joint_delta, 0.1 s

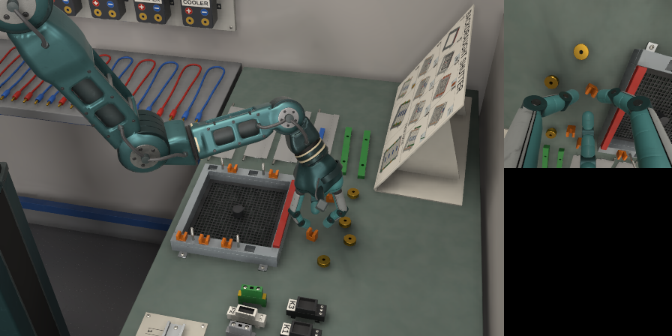R joints -8 18 80 -29 -69 -132, 534 18 68, 0 0 -100, -81 58 0, 31, tips 0 -24 153, 20 12 152, -21 12 152. Torso joints 829. Base. Camera 348 -906 1022, 5 75 -66, 99 -10 -4

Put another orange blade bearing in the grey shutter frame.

R500498488497512508499i500500500m500500500 B500500500
